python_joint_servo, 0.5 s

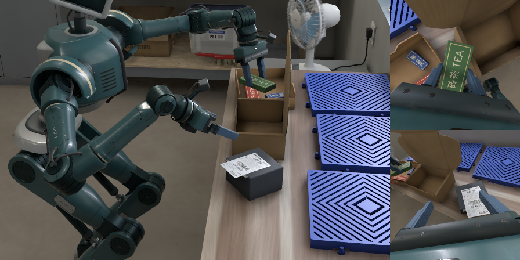R joints 48 62 -22 111 -94 68 -5, 523 -257 179, 62 54 -57, 66 -75 0, 110. L joints 90 37 -71 87 -95 92 16, 557 161 125, 25 -17 -95, -54 -84 1, 55. Torso joints 197. Base. Camera 780 -1599 948, -21 84 -50, 97 23 -2
right.servo_j([0.844, 1.078, -0.388, 1.936, -1.635, 1.190, -0.093])
right.gripper.move(0.110)
left.servo_j([1.572, 0.648, -1.246, 1.526, -1.666, 1.604, 0.288])
left.gripper.move(0.055)
torso.move(0.197)
base.move(0.000, 0.000, 0.000)

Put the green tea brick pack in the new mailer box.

right.servo_j([0.843, 1.079, -0.387, 1.936, -1.634, 1.189, -0.094])
left.servo_j([1.622, 0.331, -1.313, 1.344, -1.790, 1.628, 0.778])
left.gripper.move(0.045)
